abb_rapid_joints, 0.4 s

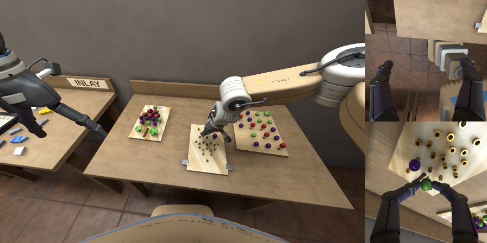R joints 100 12 -114 99 -64 -16 56, 458 -130 77, 37 2 -93, -47 87 -17, 18, tips 0 -18 146, 0 17 146. L joints 155 40 -116 128 -76 48 -97, 274 272 320, 0 0 -100, 0 -100 0, 126, tips 0 75 146, 0 -74 147. Torso joints 542. Base. Camera 98 1 559, 66 0 -75, -1 -100 0
T_ROB_R: MoveAbsJ [100.2,12.4,-114.2,99.2,-64.2,-16.4,55.9], vmax, fine, tool0;
T_ROB_R: g_MoveTo 17.6;
T_ROB_R: Set_thumb [0.0,-17.5,145.6];
T_ROB_R: Set_index [0.0,16.7,146.4];
T_ROB_L: MoveAbsJ [154.6,39.9,-115.6,127.8,-75.9,48.1,-97.0], vmax, fine, tool0;
T_ROB_L: g_MoveTo 126.1;
T_ROB_L: Set_thumb [0.0,74.6,146.0];
T_ROB_L: Set_index [0.0,-74.0,146.6];
Set_torso [541.7];
Set_base [0.0,0.0,0.0];

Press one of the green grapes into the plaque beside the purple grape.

T_ROB_R: MoveAbsJ [99.3,12.4,-114.5,99.1,-63.5,-17.3,55.5], vmax, fine, tool0;
T_ROB_R: g_MoveTo 3.0;
T_ROB_R: Set_thumb [0.0,-4.6,140.5];
T_ROB_R: Set_index [0.0,-2.2,138.3];
T_ROB_L: MoveAbsJ [154.6,39.9,-115.6,127.9,-75.9,48.1,-97.1], vmax, fine, tool0;
Set_base [0.0,0.2,0.0];
